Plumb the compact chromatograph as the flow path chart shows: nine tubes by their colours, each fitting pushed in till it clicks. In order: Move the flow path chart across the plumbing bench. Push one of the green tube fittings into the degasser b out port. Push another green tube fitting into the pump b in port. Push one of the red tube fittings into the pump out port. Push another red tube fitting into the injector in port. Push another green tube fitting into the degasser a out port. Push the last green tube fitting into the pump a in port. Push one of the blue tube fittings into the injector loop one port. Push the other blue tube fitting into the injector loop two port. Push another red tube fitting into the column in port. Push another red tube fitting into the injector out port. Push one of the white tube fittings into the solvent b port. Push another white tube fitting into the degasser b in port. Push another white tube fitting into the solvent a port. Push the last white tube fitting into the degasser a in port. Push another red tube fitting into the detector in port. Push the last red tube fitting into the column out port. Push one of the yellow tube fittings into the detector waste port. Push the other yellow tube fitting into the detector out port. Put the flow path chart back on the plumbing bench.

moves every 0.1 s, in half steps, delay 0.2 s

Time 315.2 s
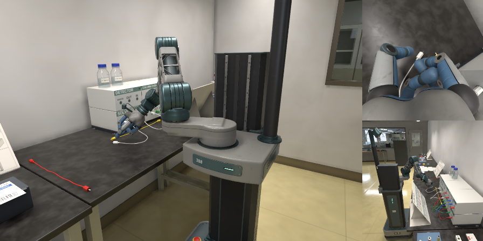C517 R420602529432572486508526596010t500459657i504500651m500487638r523500598e484496511

R481536503
R488536502
R494530501
R498524501500502500500
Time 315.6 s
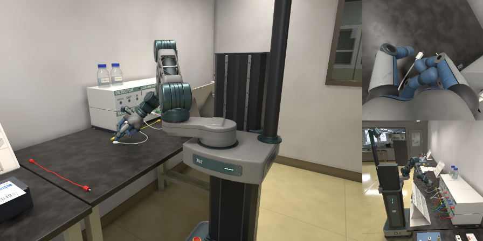C517 R417608529432572486507526596010t500459657i504500651m500487638r523500598e481501514

R500516500
R500508500
hold
hold
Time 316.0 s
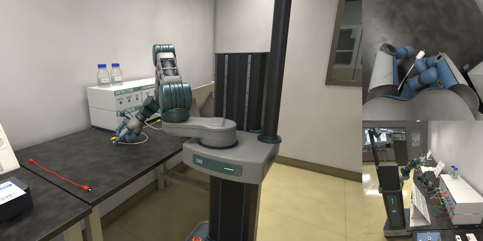C517 R416612529431571487508526596010t500459657i504500651m500487638r523500598e480504516

Rt500514502
hold
Rt500516500
Rt500518497
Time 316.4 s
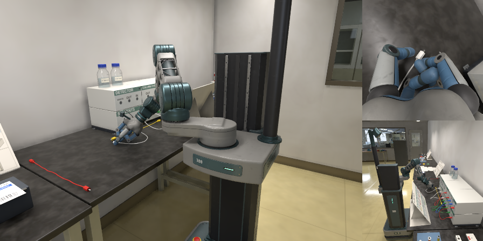C517 R416612529431571486508526596000t500468659i504500651m500487638r523500598e480504516

Rt500521494
Rt500523492
Rt500526489
Rt500528486
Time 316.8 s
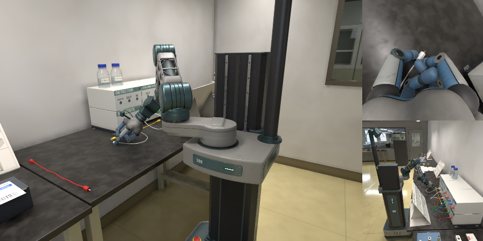C517 R416611529431571485508527596000t500473660i504500651m500487638r523500598e480504516

Rt500530484
hold
hold
R503480505502502499500
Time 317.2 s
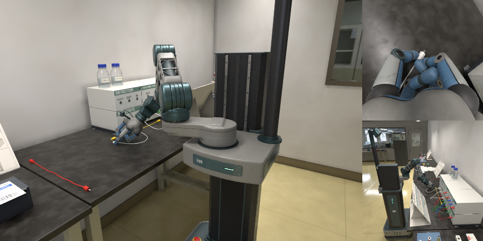C517 R416611529431571485508527596000t500474660i504500652m500487638r523500598e480504516

R507454510500504500500
R517432525500508500500t500529484
R531426547500512500500
R541430566500514500500
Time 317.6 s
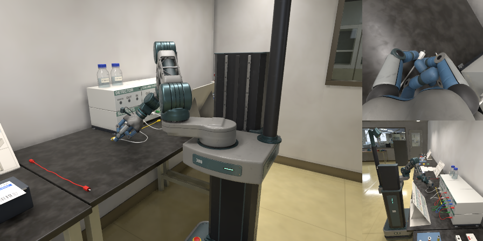C517 R418603531431571488511527596000t500474660i504500652m500487638r523500598e483498512

R547436577500516500500
R551446582500516500500
R555456584500516500500
R561470588500518500500
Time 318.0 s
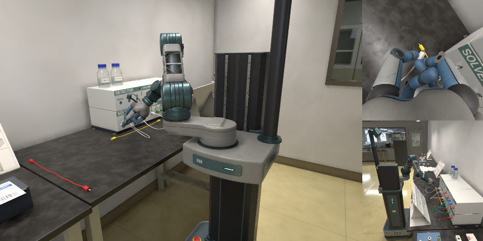C517 R427590547430571496522527594000t500474659i504500652m500487638r523500598e491491510

R564480589500518500500
R564490589500518500500
R565496590502518499500
R565502590502518499500
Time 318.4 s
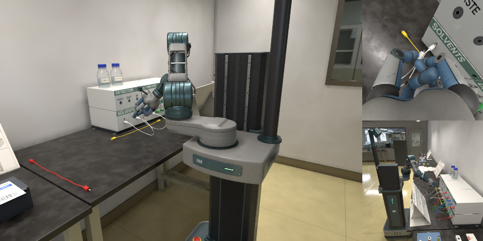C517 R440585566430571505534527590000t500474659i504500652m500487638r523500598e498492516

R562504589502516499500
R557512592500518500500
R549520594500518500500
R534534591502518499500
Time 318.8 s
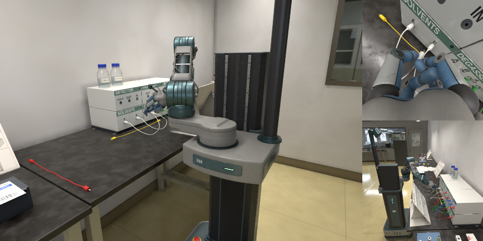C517 R453586586432572514545526585000t500474659i504500652m500487638r523500598e506497526

R516544582503516501500
R494546562503512501500
R483540541
R484522517
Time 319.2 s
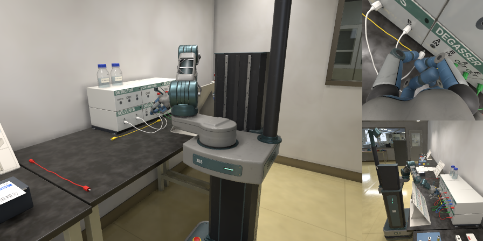C517 R457594603433572521554526580000t500474659i504500652m500487638r523500598e509507536

R493508504
hold
hold
hold
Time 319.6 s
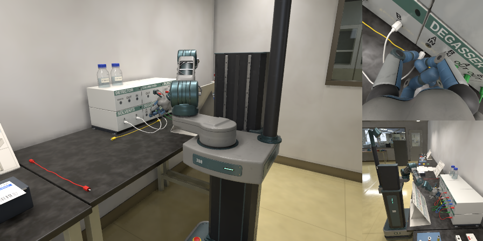C517 R455597605434572522554526580000t500474659i504500652m500487638r523500598e507509538

R489500506499506498500
R480498513498510496500
R477498512
R483500511
R489500510
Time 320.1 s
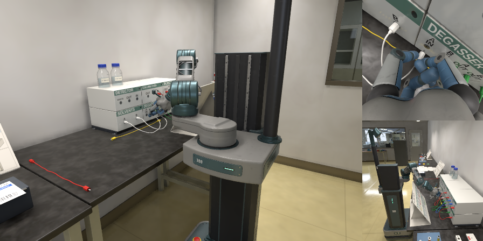C517 R452597607436573524558526577000t500474659i504500652m500487638r523500598e505509538

R490498507
R492498506
hold
hold
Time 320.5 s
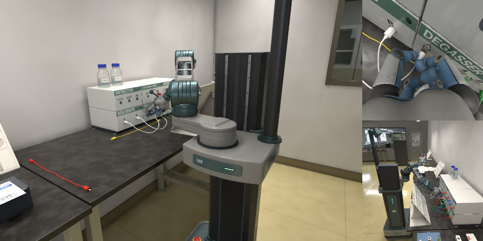C517 R450597608436573524558526577000t500474659i504500652m500487638r523500598e504510539

R492498506500504500500
R490498507500508500500
R488496508
R488496511
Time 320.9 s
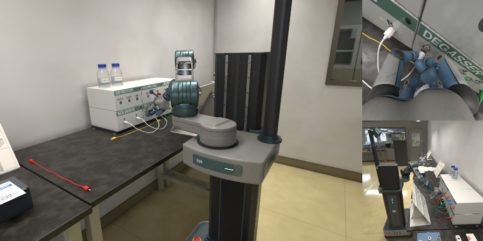C517 R450597609436573524559526576000t500474659i504500652m500487638r523500598e503510538

R488498511
R486498512
hold
hold
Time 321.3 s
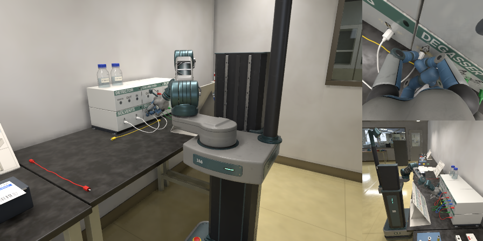C517 R450597609437574524560526576000t500474659i503500651m500487638r523500598e503510538

hold
hold
R499498503
R504500498500500500500
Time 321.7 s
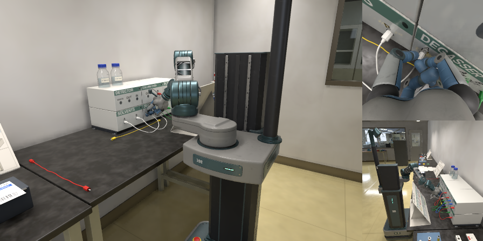C517 R449597609437574525560526576000t500474659i503500651m500487638r523500598e502510538

R503500496
hold
hold
Rt500491500i489500492
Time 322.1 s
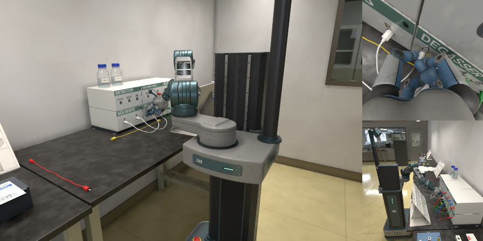C517 R449597609437574525560526576000t500474659i504500652m500487638r523500598e503510538

Rt500488497i485500489
Rt500490496
Rt500488496
Rt500491500
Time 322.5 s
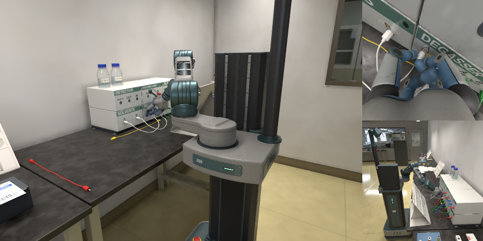C517 R449597609437574525560526575002t500466657i504500652m500487638r523500598e503510538

Rt500495502
Rt500500502
Rt500502501
R500500500t500502501
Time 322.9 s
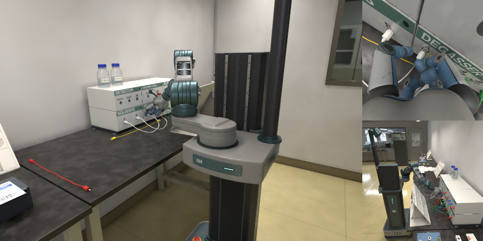C517 R449597609437574525560526576011t500457657i504500652m500487638r523500598e503510538

hold
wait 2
R512484489
R526468475
R539462448
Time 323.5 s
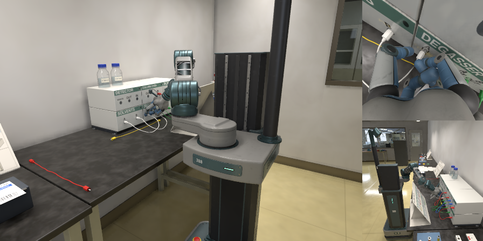C517 R450596608437574525560526576010t500459658i504500651m500487638r523500598e503509537

R538470426
R511482409500498500500
R477490399
R447496401
